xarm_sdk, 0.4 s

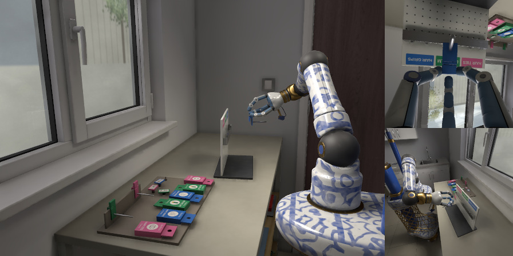R 386 -460 1121, 88 26 -40, -9 91 41, 20, tips 0 -22 147, 19 12 147, -9 5 147. Base. Camera 174 983 1351, 32 -92 -21, -95 -33 -2
arm.set_servo_cartesian([385.8, -459.6, 1120.8, 134.8, 55.1, 145.9])
arm.set_gripper_position(119)
arm.move_thumb(0.0, -21.9, 146.6)
arm.move_index(18.6, 12.0, 146.6)
arm.move_middle(-8.9, 4.7, 146.8)
base.move(0.0, 0.0, 0.0)

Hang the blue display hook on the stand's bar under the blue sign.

arm.set_servo_cartesian([440.7, -527.6, 1101.4, 134.3, 55.7, 137.1])
arm.set_gripper_position(29)
arm.move_thumb(0.0, -12.0, 142.4)
arm.move_index(9.8, -0.9, 140.4)
base.move(-0.2, -0.1, 0.0)
